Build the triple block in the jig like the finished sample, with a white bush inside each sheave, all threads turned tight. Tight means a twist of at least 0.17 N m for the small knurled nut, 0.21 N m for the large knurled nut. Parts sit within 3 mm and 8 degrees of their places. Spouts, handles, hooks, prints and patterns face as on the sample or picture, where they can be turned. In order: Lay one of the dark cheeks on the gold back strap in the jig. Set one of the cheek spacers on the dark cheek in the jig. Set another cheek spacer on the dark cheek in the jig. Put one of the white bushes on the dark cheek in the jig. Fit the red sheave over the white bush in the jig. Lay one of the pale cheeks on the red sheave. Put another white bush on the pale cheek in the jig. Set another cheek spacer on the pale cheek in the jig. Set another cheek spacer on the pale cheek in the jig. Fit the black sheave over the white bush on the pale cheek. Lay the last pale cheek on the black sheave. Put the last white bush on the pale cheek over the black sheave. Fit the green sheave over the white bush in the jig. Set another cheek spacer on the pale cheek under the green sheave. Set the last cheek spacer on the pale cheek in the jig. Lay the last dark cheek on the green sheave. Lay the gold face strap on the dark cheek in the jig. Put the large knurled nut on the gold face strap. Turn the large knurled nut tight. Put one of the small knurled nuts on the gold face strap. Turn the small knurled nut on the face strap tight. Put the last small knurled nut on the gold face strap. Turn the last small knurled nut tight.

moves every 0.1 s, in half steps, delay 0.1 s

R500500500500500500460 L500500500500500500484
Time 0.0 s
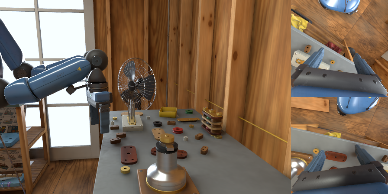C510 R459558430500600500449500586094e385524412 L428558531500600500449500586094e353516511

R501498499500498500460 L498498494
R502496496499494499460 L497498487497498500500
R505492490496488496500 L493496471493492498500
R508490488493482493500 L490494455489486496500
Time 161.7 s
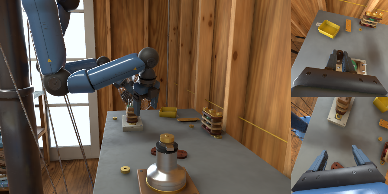C510 R499552466496592539579480558078e425518432 L486548539570571509513500401021e365510542

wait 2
L495500497
L488502492
L482508489
L481512488
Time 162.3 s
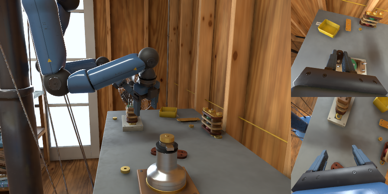C510 R499552466495592539579480558078e425518432 L484549539570571509513500401021e364510543

L488516492
L496518498
L500518500
L500518500
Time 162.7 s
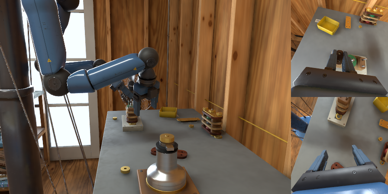C510 R499552466496592539579480558078e425518432 L482552537570571509513500401021e362509545

L500518500
L500520500
L500524500
L500528500
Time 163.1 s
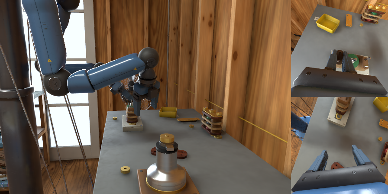C510 R499552466496592539579480558078e425518432 L482557537570571509513500401021e362509545

L500522500
L500514500
L500506500
hold
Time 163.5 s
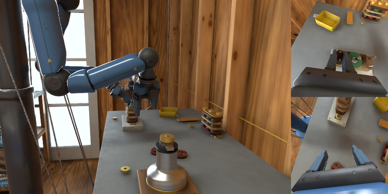C510 R499552466496592539579480558078e425518432 L482561537570571509513500401021e362509545

hold
L500500500500502500510
L500500500500502500504
hold
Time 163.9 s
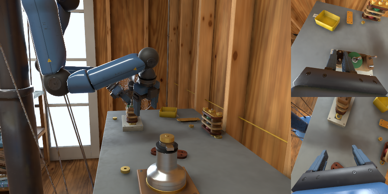C510 R499552466496592539579480558078e425518432 L482562537570571509512500401021e362509544

hold
hold
hold
hold
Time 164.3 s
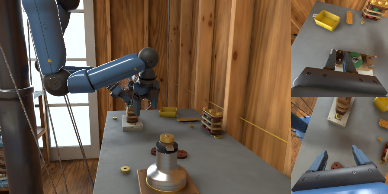C510 R499552466495592539579480558078e425518432 L482562537570571509512500401025e362509544

hold
R503504495500498500500 L500492500
R508508488499496501500 L500482500
R514516480496490501500 L500470500
R522524470496484501500 L501456501500498500537
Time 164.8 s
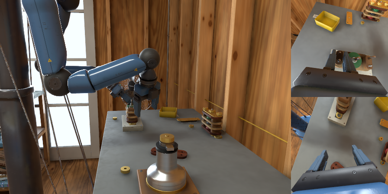C510 R500553465495592538578480559078e426518432 L482560537570571508512500401025e362509544

R531534459493474501500 L504442510
R536542450489464502500 L511438525500494497500
R540548443484458503500 L528464556499486490500
R543550440481454503500 L542496586501476486500
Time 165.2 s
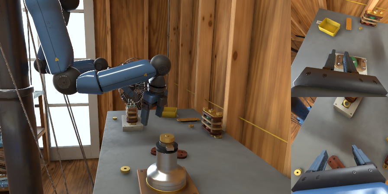C510 R507562454485594529562486577078e439515433 L484547541571569511516500401042e363509540

R542546442484456503500 L548516602501470483500
R539542447486460502500 L546524601501468480500
R532536455490470501500 L540526590501470483500
R525526465493480501500 L534524577501476486500
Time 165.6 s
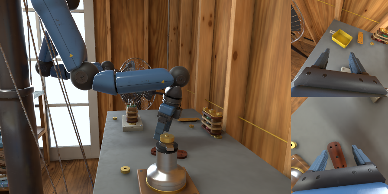C510 R515571443476596513537496593078e449512432 L493550560575561525534497406062e369512533

R517518477494488500500 L527518561501482489500
R509510486 L521514548500488494500
R505504493499498499500 L514510533500494497500
L509506519
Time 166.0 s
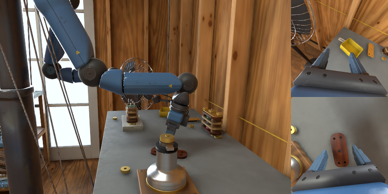C510 R520576437475596507527500596078e455509432 L499555575575555536547494412062e379515531

L504502507
hold
hold
hold
R500506500
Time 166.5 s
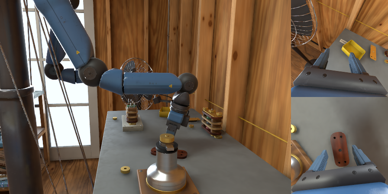C510 R520576437475597507527500596078e455509432 L500555577575554537547494412062e380515531

R500516500
R500528500
R501536501
R500530500
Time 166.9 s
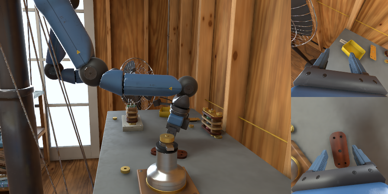C510 R520579437475597507527500596078e456509432 L500555577575554537547494412062e380515531

R500520500
hold
hold
hold
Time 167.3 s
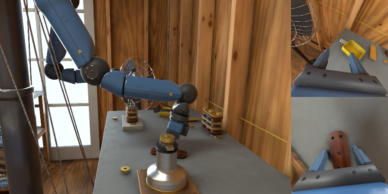C510 R520584437475597507527500596078e457508432 L500555577575555537547494412062e380515531

R500500500500500500469
hold
hold
hold
hold
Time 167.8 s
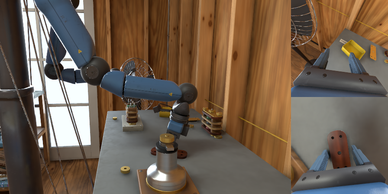C510 R520584437475597507527500596060e457508432 L500555577575555537547494412062e380515531

hold
hold
hold
R500490500
R500478503500502500500
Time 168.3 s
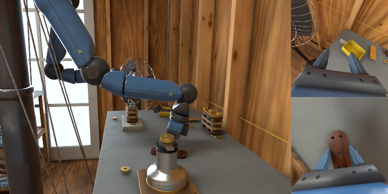C510 R520584437475597507527500596058e457508432 L500555577575554537547494412062e380515531

R500466516500506500500
R502458533500512500500
R505454560500520500500
R505454587501528501500
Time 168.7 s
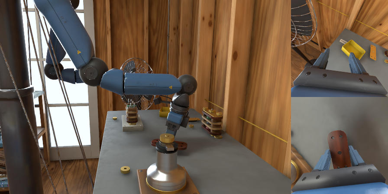C510 R520576442476597509534500594058e456509433 L500555577575554537547494412062e380515531

R502456605501536501500
R500458618500544500500
R491458620501552499500
R484458618503556500500
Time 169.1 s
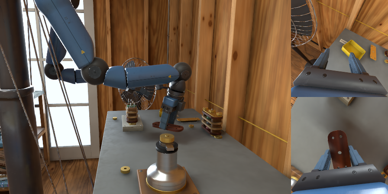C510 R521567467480597515560500580058e455509439 L500555577575555537547494412062e380515531

R470460614501558501500
R459460611501558501500
R448460605503556500500
R439462597501552499500
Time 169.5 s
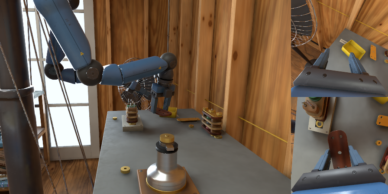C510 R513558492488597523589500547058e449511445 L500555577575555537547494412062e380515531

R435464587500544500500
R436468575501534501500
R444474558501524501500
R458480543501516501500
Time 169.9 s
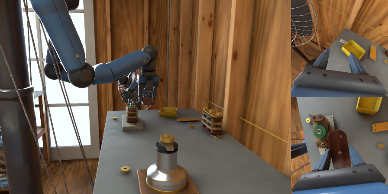C510 R499550510496597526598500518058e440513449 L500555577575554537547494412062e380515531

R471488528501508501500
R482492516500504500500
R491496508
hold
